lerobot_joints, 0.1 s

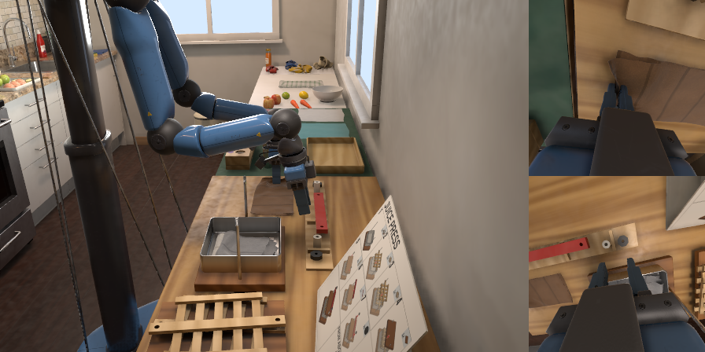R joints 22 3 102 3 -94 -7, 472 -365 157, 20 -3 -98, -25 -97 -2, 37. L joints -9 11 68 5 -78 -4, 479 132 14, -1 -9 -100, -20 -98 9, 9. Torso joints 842. Base. Camera 232 -1426 709, 12 91 -40, 99 -14 -3
{"right_j1.pos": 22.2, "right_j2.pos": 3.3, "right_j3.pos": 102.1, "right_j4.pos": 2.6, "right_j5.pos": -93.8, "right_j6.pos": -7.1, "right_grip.pos": 39, "left_j1.pos": -8.9, "left_j2.pos": 10.7, "left_j3.pos": 67.6, "left_j4.pos": 5.5, "left_j5.pos": -78.2, "left_j6.pos": -3.6, "left_grip.pos": 10, "t1.pos": 842.2, "forward.pos": 0.0, "left.pos": 0.0, "turn_left.pos": 0.0}

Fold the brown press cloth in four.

{"right_j1.pos": 22.1, "right_j2.pos": 3.4, "right_j3.pos": 102.0, "right_j4.pos": 2.5, "right_j5.pos": -93.8, "right_j6.pos": -7.0, "right_grip.pos": 39, "left_j1.pos": -9.4, "left_j2.pos": 10.8, "left_j3.pos": 66.9, "left_j4.pos": 5.8, "left_j5.pos": -77.9, "left_j6.pos": -3.2, "left_grip.pos": 6, "t1.pos": 842.0, "forward.pos": -0.2, "left.pos": 0.1, "turn_left.pos": 0.0}
